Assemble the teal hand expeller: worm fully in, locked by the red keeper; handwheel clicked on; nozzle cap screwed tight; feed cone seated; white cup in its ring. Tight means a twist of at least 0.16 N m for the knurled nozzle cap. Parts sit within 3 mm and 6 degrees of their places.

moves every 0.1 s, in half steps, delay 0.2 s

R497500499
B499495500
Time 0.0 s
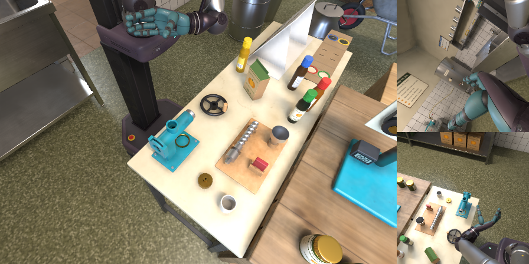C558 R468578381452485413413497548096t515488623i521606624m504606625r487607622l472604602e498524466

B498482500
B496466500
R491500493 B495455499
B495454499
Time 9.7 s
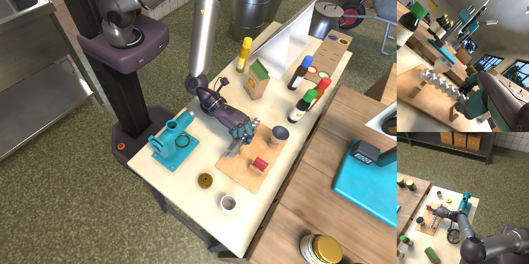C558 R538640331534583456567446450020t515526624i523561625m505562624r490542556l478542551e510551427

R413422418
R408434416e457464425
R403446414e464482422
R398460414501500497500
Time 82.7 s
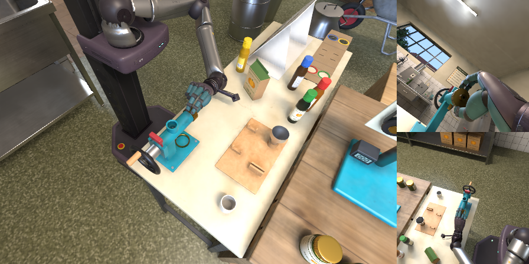C558 R498630350447523418495403476042t514517624i524574625m506574625r490543556l478542551e503613480

Rt506524495m500493498
Rt503511498i499497499m500497499
R499500498503502501500t500499500i500501500m501500500
Rt500498500i500502500m500502500
R499500498503502503500t500496500i500504500m500504500
R497500499518502523500t501495500i500507500m500507500r500498502l500499502
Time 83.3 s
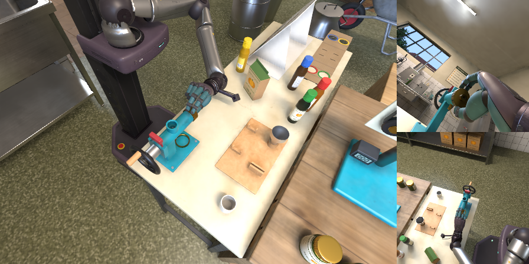C558 R498629350447523419495403476045t513515624i523575625m506575625r490543556l478542551e503613480

R497500497541500555500r500499504l500499503
R499500496564500584500t501498500r500497504l501498506
R500502496576500599500t501501500r500499506l500499504
R501504497581500605500r500500504l500500502
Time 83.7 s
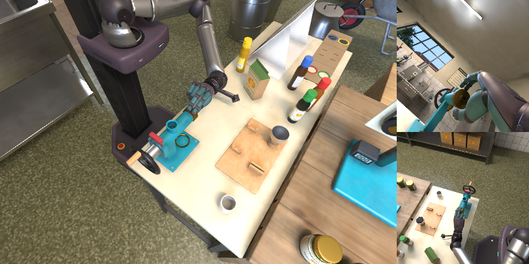C558 R499629350442524422512408463057t514510624i523581625m506582625r490542559l478541553e504606482

R501504497581500605500r500500504l500500502e515346472
R499504498582498607500
R499502498581498605500r500500502
R497502499581498605500l501500501
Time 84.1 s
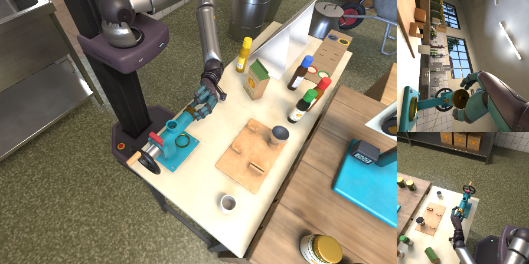C558 R499630350428518433556457429056t515511624i523582625m506583625r490540564l478540557e506581478

R497502499581498605500r500500501
R497504499581496605500l500500501
R497502499581496605500
R498502501583496605500l500499501
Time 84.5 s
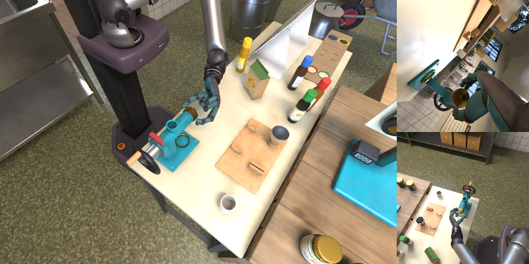C558 R499630350422501437559532426056t515511624i523582625m506583625r490540566l479540558e506553460

R496500501586498606500
R494500502586498606500
R494500502587498605500
R493500503587500603500
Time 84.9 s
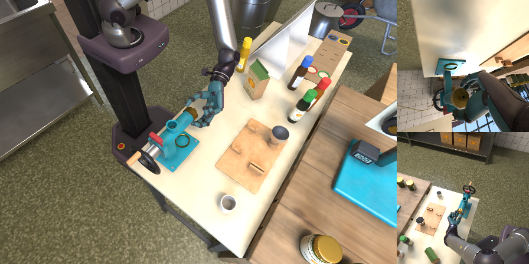C558 R499630350430483431514592464056t515511624i523582625m506583625r490540566l478539560e503541436

R492500501587502603500t500501500i500499500m500499500
R492500501587504603500t500512500i500488500m500488500
R494500502587504603500
R494500502570504582500t500503500i500500501m501496500
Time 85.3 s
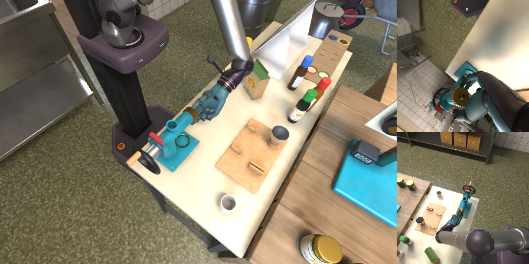C558 R499630350440481422463593506054t515512624i523581625m506582625r490540566l478539560e506545420

R496498501542502550500t501505499i499498500m500499499r500500499l501500499
R496498500517502521500t502518496i499491498m500493497r500500497l501500497
Rt502528492i499485496m500487495
R497500499484500483500t502526493i499486497m500487496r500500497l501500497
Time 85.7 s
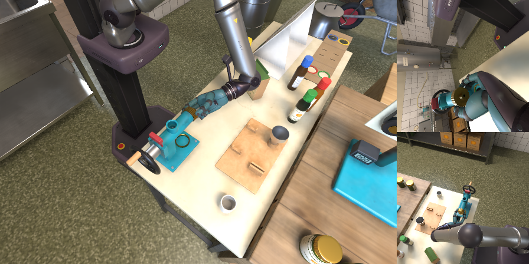C558 R499630350446486417429560536043t515519624i523578626m506577625r490540565l479539559e508552414

R499500498461500451500t502529492i498482497m500484496r500500497l501501497
R499500498441500422500i498483497r500500497
R501498497430500407500t503530491r500500497l500500498
R501498497426500402500r500500497l500500498
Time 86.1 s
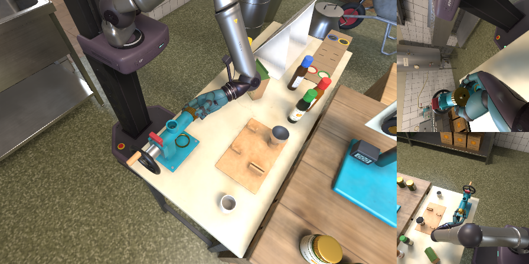C558 R498630350443484420444579525040t515520624i524576625m506575625r490540561l479540554e507548417

R501498497426498402500
R501498497426498402500
R501498497428498402500r500501498l500501499
R501498497428498402500
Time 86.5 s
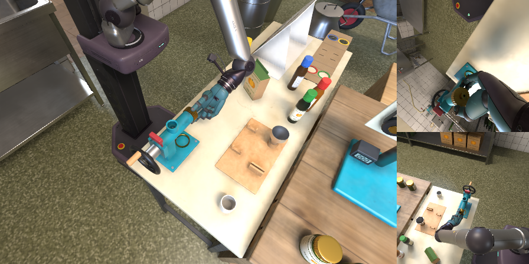C558 R498630350434486426496599484040t515520624i524575625m506575625r491540558l479540553e502538429

R499498498428498402500
R499498498427500404500m500486496r499501499l500501499
R499496498427500404500
R501496497441500422500
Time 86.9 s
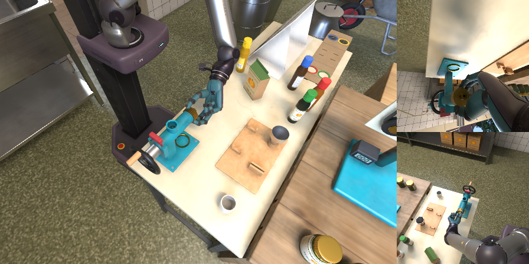C558 R498630350428495430547570446040t513519624i525574625m506575625r490541557l479541551e502541449

R501494497464498452500t509531491i497486497r500502499
hold
R501496497t513531491
R499498498497500497500
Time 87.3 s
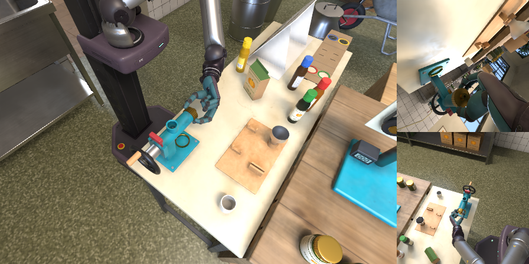C558 R498630350428502431565536433040t509519624i525574625m507574625r490543556l478542551e504554464

hold
Rt513531491m499487496
Rt510522495i498490498m499491497
Rt502507499i499497499m500498499
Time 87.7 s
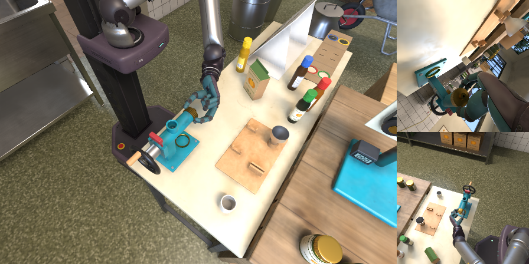C558 R499630350428502430566535433040t511519624i525574625m506573625r490543556l478541551e504554465

Rt499499500i500501500m501502500
Rt499497500i500503500m501504500
Rt500495500i500505500m500506500
Rt504492500i499508500m500508500r500499502l501498503
Rt505494500i499505500m500505500r500498506l500498505
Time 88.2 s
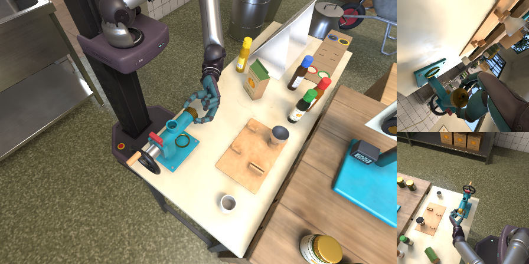C558 R499630350428502430566534433047t509515624i525577625m507577625r490543556l478541551e504554465

Rt504498500r500498505l500499504
Rt502501500r500497504l500500502
Rr500498503l500500502
Rr500499503
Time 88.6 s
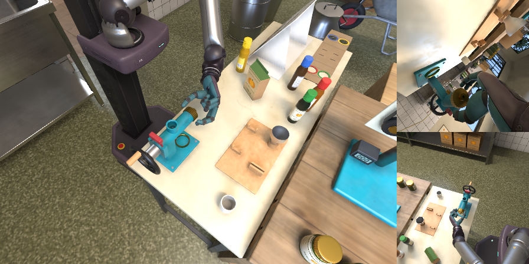C558 R499630350428502430566534433057t514510624i524582625m507582625r490541561l478540555e504554465

hold
Rr500500502l501500502
Rr500501501
Rr500501501
R506500510r500501501l500500501
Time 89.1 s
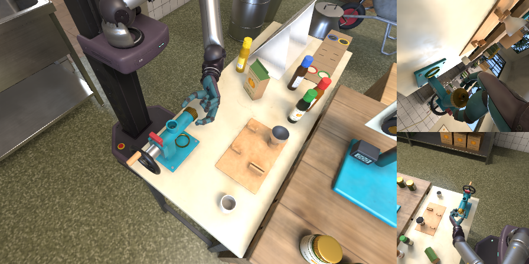C558 R499630350428502431566534433056t514511624i524582625m507582625r490540565l479539558e504554465

R518500527t501499500i500502500m499501500
R532494537501504491500t501493500i500508500m499508500
R539486532502510478500
R541478516504518462500
R538474498504524451500
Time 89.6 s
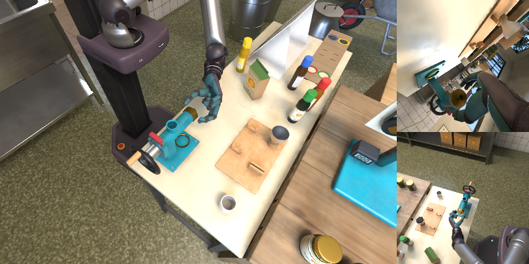C558 R502630354428504431566532432065t515507624i524587625m506587625r490540566l478539559e502551466

R535470486505526442500
R534470482504528440500
R535472484505528438500
R536474483506528439500
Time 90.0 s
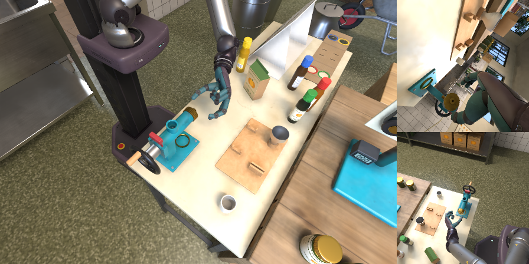C558 R510626354424531443562513423071t515504624i524590625m506590625r490540566l478539559e499543460

R538478482506526439500
R540480482506526439500
R545484482503526438500
R547486483505528438500
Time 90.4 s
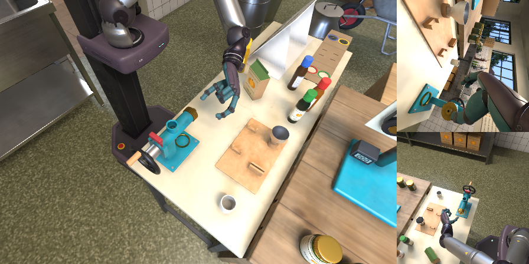C558 R516623352430555455552497415071t515504624i524590625m506590625r490540566l478539559e496537454

R550492484506528439500
R553494483506528439500
R556498484504526440500
R560502482504526440500
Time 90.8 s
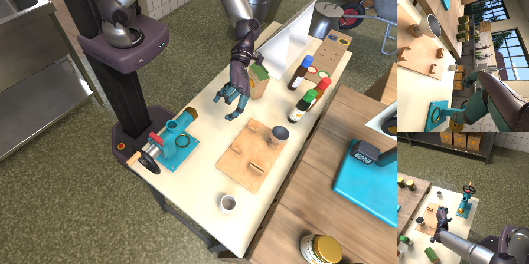C558 R525623350448579467534484407071t515504624i524590625m506590625r490540566l478539559e495534449

R564504483505526438500
R565508480505528438500
R568512481505528438500
R568514481506526439500
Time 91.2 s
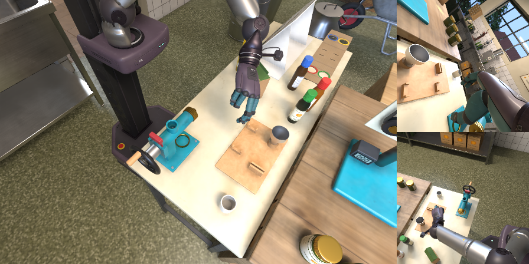C558 R537624348475594476512478403071t515504624i524590625m506590625r490540566l478539559e497535446

R570516481506526439500
R570518481506526439500
R570520481505528438500
R566522482505528438500
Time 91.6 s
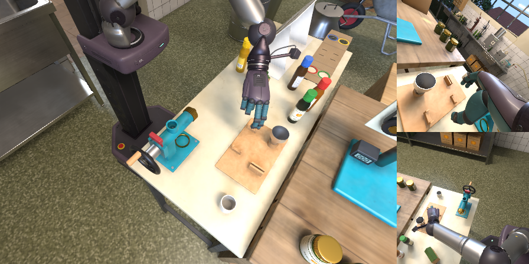C558 R551627345506598481488482402071t515504624i524590625m506590625r490540566l478539559e501539443

R564522483505528438500
R562522484504526440500
R547518488504520451500
R527510491501512471500
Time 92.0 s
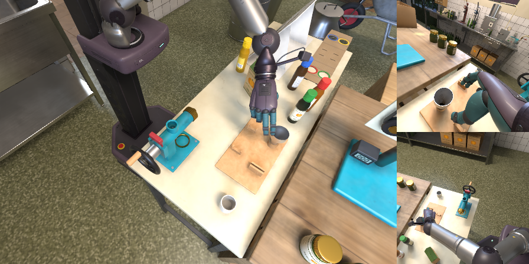C558 R566631341541589479465494406071t515504624i524590625m506590625r490540566l478539559e506545442

hold
hold
hold
R499512498
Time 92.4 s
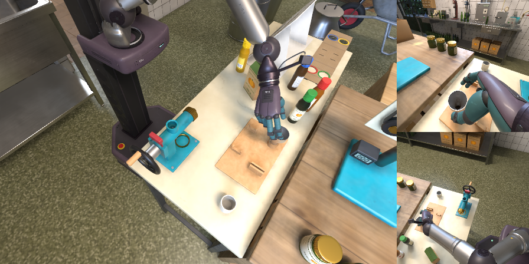C558 R570632340551583478460500408071t515504624i524590625m506590625r490540566l478539559e508548442

R500524496
R504534494501500497500
R504534494t500508500i500494500m500494500
R507532495t500513500i500488500m500488500
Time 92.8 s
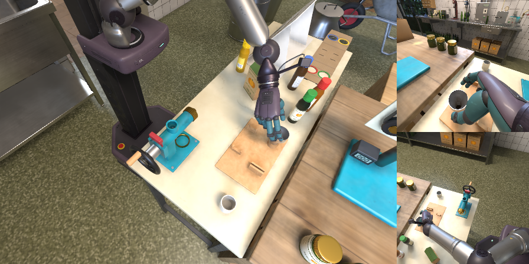C558 R570636340551583478460500408070t515504624i524590625m506590625r490540566l478539559e509551441

R505526496500500500500i500488500m500488500
R503518497t500504500i500499500m500499500
Rt500507500i499499500m501500500r500500498l500500499
Rt500513499i499496500m500498500r500500497l501500497
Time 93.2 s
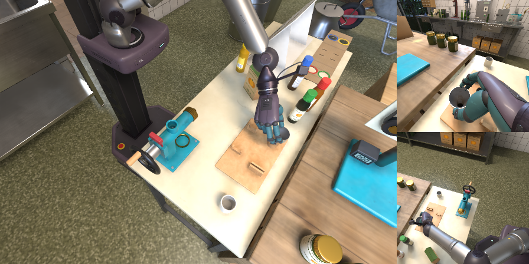C558 R572640339551583478460500408053t515513624i524582625m506581625r490540566l478539559e511554440

Ri499494500m500495500
Rt500512498i499491499m500493499r500500497l501501498
Rr500500497l500500498
Rl500500498
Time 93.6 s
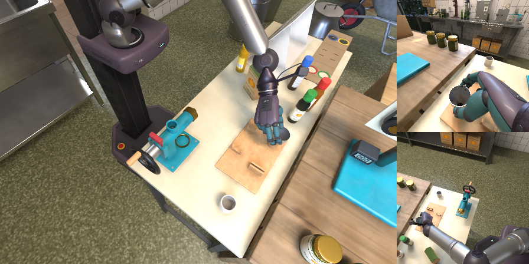C558 R572641339551583478460500408051t515515624i524582626m506581625r490540563l479540556e511555440

R498496501t501513498r500500497l500500498
R498484501
R498468501r500501497l500501498
R497456499
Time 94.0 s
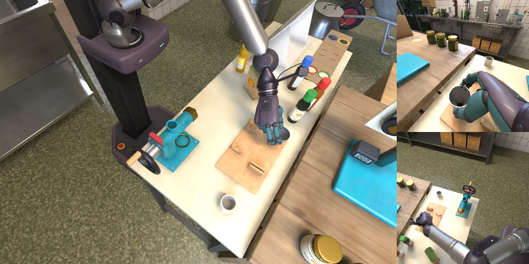C558 R572640339551583478460500408051t515515624i524581625m506580625r490540559l479540554e511554440

R497452499
R497466499r499501499l500501498
hold
hold
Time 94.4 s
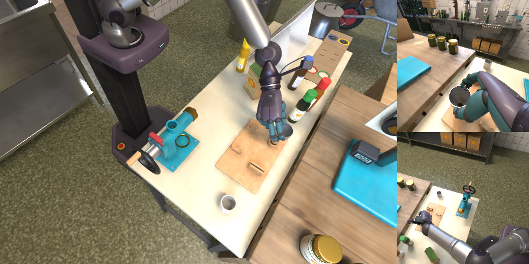C558 R572633339551583478460500408051t515515624i524581625m506580625r490541557l478541552e509550440

Rr500501499
hold
R496498500
R476486499500506500500
R438468497500516500500
R405450495500524500500
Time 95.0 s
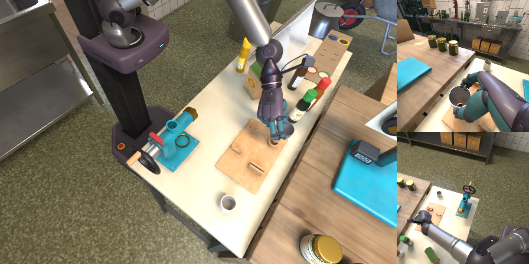C558 R571633339551583478459500409051t515515624i524581625m506580625r490542556l478542551e509549441

R388440495499528498500
R382440496500528500500
R381440494500528500500
R381442494500528500500e458456525
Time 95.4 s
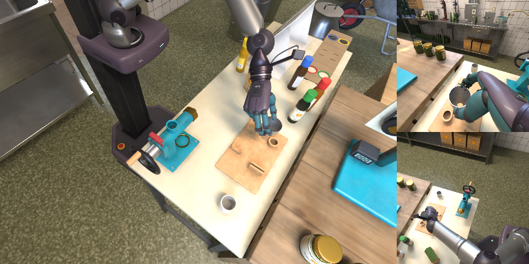C558 R554624338548583470446500416051t515515624i524581625m506580625r490542556l478542551e503542446

R381444494498526501500e458458523
R379446495498526501500t502513499i500493500m499494499r500501500
R379446493500526500500
R377446494500526500500
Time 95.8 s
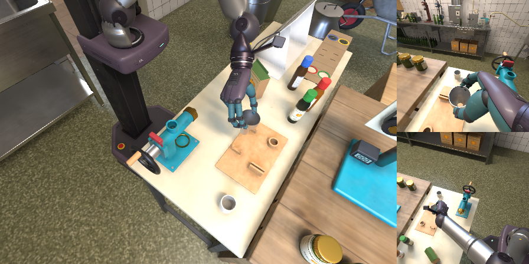C558 R534614337542583463434500425051t515515624i524581625m506580625r490542556l478542551e496535451

R379448493500526500500
R379450493498526501500
R378452491501526502500
R379456493500526500500
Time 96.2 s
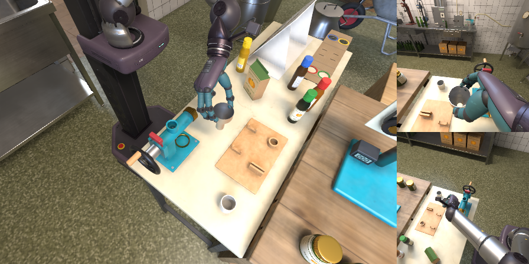C558 R513605335536582456423500436050t516515624i524581626m505580625r490543556l478542551e488529454

R381462494500526500500
R388474495498526501500
R402490496500524500500
R425502496500520500500
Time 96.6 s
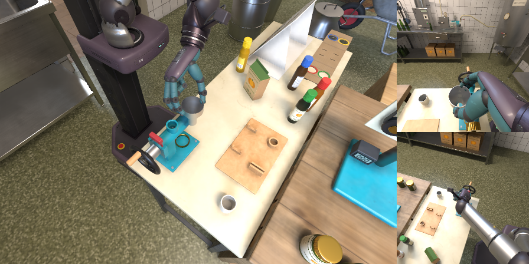C558 R493598334529582451415500448050t516515624i524581626m505580625r490543556l478542551e483525456

R455504496
hold
hold
hold
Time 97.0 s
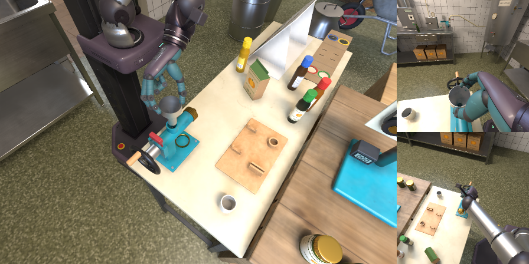C558 R484599334525583449410500456050t516515624i524581626m505580625r490543556l478542551e483526455

R498504501498502501500
R496508501
R496514501
R496516501498500501500e506504498
R497520499e507504495
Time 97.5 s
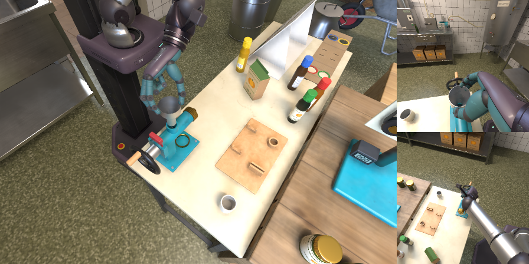C558 R484600334524582448410499456050t516515624i524581626m505580625r490543556l478542551e485527456

R498524501e510506494
R496526500e515510494
R496526500
R496518500
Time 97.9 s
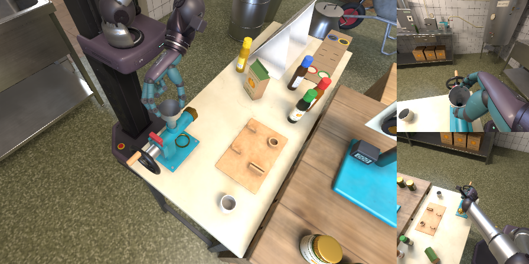C558 R484604334524582448410498456050t516515624i524581626m505580625r490543556l478542551e487528455

hold
Rt500513498i499492499m501495499
hold
hold
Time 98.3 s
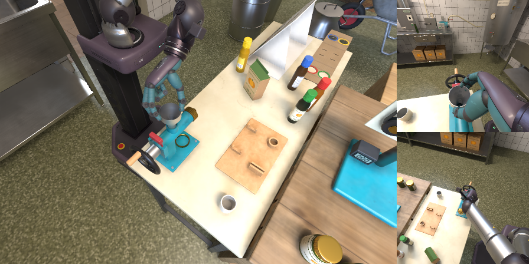C558 R483606334524582448410498456050t516515624i524581626m506580625r490543556l478542551e488529455

R497504499t499507500i499496500m500498500
Rt500500501i500500501m499500500
Rt500498500i500502500m500502500
Rt500496500i500504500m500504500
Rt500492499i500507499m500508500r500499502l500499501
R498496501t499493499i500505499m500505500r500500504l501498505
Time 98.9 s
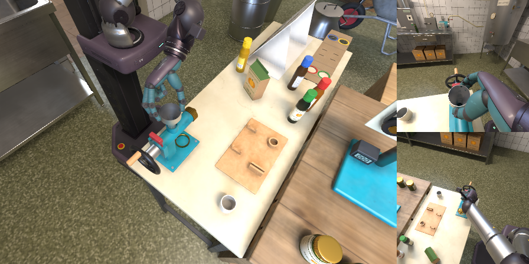C558 R483607334524582448410498456054t516513625i524583626m506581625r490543556l478542551e488529454

R494478507t499496500i499501500r500499504l500499504
R493456509t499504500i499494500m501495500r500498508l501499507
R503440497499500498500i499498500m501499500r500498506
R517436474497500497500t500509500i500497500m500498500r500499502l501499502
